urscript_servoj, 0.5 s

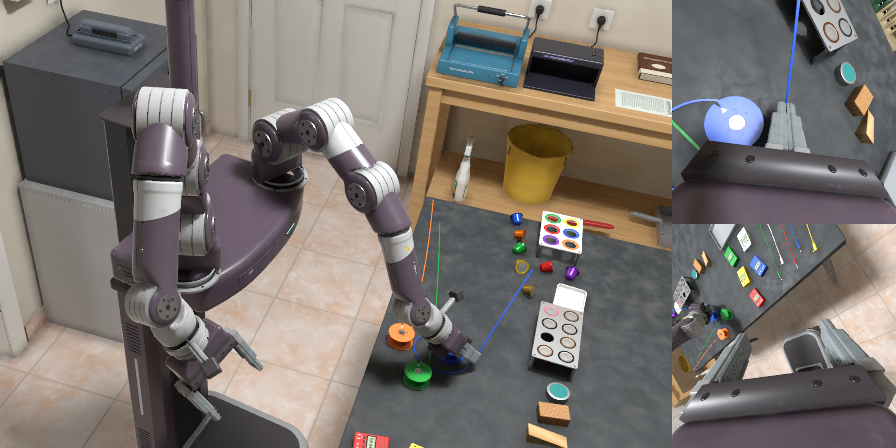R joints 64 13 5 128 45 47 101, 289 -398 1106, 43 27 -86, -24 -88 -40, 94. L joints -20 56 51 48 -98 36 -10, 592 129 840, 60 40 -69, 75 -57 32, 0. Torso joints 788. Base. Camera 722 -1111 2082, -29 74 -60, 90 42 8
servoj([1.1186, 0.2301, 0.0953, 2.2307, 0.7767, 0.8132, 1.7564]) # right
rq_move(0) # right
servoj([-0.3572, 0.9707, 0.8830, 0.8395, -1.7146, 0.6344, -0.1659]) # left
rq_move(255) # left
set_torso([0.788])
set_base([0.000, 0.000, 0.0000])

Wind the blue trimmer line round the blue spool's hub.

servoj([1.1203, 0.2310, 0.0953, 2.2299, 0.7755, 0.8144, 1.7559]) # right
servoj([-0.2610, 0.8278, 0.9866, 0.9701, -1.7345, 0.7244, -0.1558]) # left
rq_move(254) # left
set_base([0.000, 0.000, 0.0004])
